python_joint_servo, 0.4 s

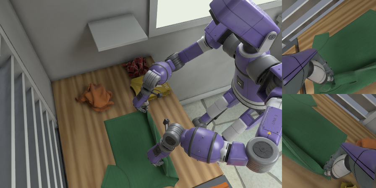R joints 63 22 -35 99 28 -100 36, 519 -121 846, -31 0 -95, 95 0 -31, 0, tips 15 41 125, 22 52 126, 4 50 125, -13 47 121. L joints 110 41 -96 89 70 -67 53, 563 169 879, -32 0 -95, -95 0 32, 0, tips 15 -42 125, 21 -52 126, 3 -50 126, -12 -47 122. Torso joints 424. Base. Camera 778 496 1823, -22 -58 -78, -93 36 0
right.servo_j([1.100, 0.388, -0.613, 1.721, 0.497, -1.745, 0.631])
right.gripper.move(0.000)
right.move_thumb(0.015, 0.041, 0.125)
right.move_index(0.022, 0.052, 0.126)
right.move_middle(0.004, 0.050, 0.125)
right.move_ring(-0.013, 0.047, 0.121)
left.servo_j([1.917, 0.723, -1.682, 1.557, 1.225, -1.173, 0.921])
left.gripper.move(0.000)
left.move_thumb(0.015, -0.042, 0.125)
left.move_index(0.021, -0.052, 0.126)
left.move_middle(0.003, -0.050, 0.126)
left.move_ring(-0.012, -0.047, 0.122)
torso.move(0.424)
base.move(0.000, 0.000, 0.000)

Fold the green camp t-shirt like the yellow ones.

right.servo_j([1.163, 0.338, -0.620, 1.537, 0.533, -1.736, 0.573])
right.move_thumb(0.022, 0.086, 0.096)
right.move_index(0.017, 0.022, 0.110)
right.move_middle(0.005, 0.037, 0.118)
left.servo_j([1.858, 0.525, -1.683, 1.143, 1.361, -1.144, 0.681])
left.move_thumb(0.021, -0.086, 0.096)
left.move_index(0.018, -0.024, 0.111)
left.move_middle(0.006, -0.035, 0.117)
torso.move(0.425)
